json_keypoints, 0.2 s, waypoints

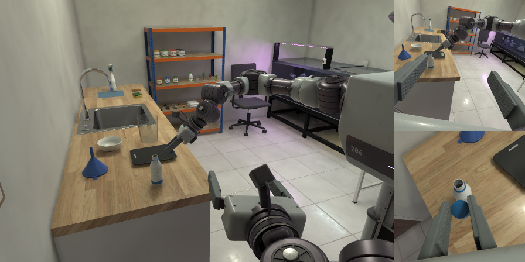R 564 -510 169, 66 -28 -70, -39 -92 0, 27. L 536 27 355, -23 -97 -7, -96 24 -11, 104. Camera 753 388 630, -31 -87 -39, -94 34 -1
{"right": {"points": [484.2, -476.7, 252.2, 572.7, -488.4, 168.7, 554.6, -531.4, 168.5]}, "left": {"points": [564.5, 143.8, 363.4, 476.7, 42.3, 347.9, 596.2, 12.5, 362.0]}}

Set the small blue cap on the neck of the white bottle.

{"right": {"points": [506.2, -486.4, 252.2, 593.2, -501.7, 168.8, 578.8, -536.4, 168.7]}, "left": {"points": [564.2, 143.9, 363.8, 476.4, 42.4, 348.2, 595.9, 12.6, 362.5]}}
